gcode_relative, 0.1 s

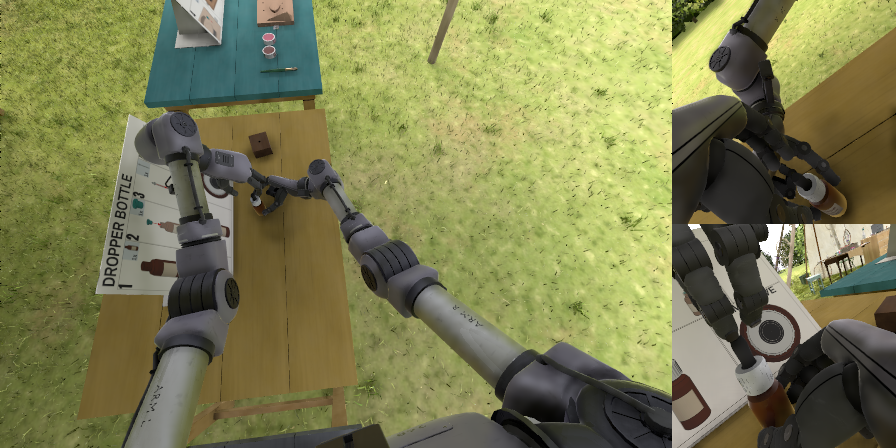R 604 106 39, -28 82 -49, 91 39 14, 32, tips 15 19 125, 22 67 125, 5 65 125, -12 43 56, -28 40 51. L 601 120 133, 1 0 -100, 16 99 1, 45, tips 16 -17 124, 23 -77 125, 5 -76 125, -11 -40 64, -27 -38 58. Base. Camera 214 -16 747, 35 -10 -93, -28 -96 0

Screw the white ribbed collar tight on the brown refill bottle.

T1 G91 G1 X1.0 Y-2.6 Z0.9 A0.0 B0.0 C0.0 S46.9
T1 M100 (thumb) 0.0 -1.7 -0.1
T1 M100 (index) 0.1 3.9 0.0
T1 M100 (middle) 0.0 3.3 0.0
T1 M100 (ring) 0.0 -0.1 1.7
T1 M100 (little) 0.5 -0.6 1.7
T2 G91 G1 X3.3 Y16.3 Z6.6 A0.0 B0.0 C0.0 S46.0
T2 M100 (middle) 0.0 -1.1 0.0
